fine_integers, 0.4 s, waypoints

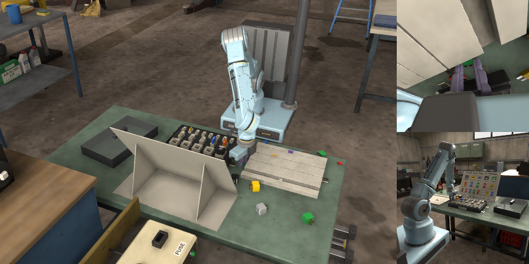R 539 133 11, -1 -1 -100, 95 -32 -1, 18. Base. Camera 1688 454 941, -76 -34 -56, -41 91 -1
53943,13281,1097,-25541,-18257,239,1767,0,0,0

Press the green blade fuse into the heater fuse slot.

54049,14958,3829,-24312,-19894,255,0,2,59,0
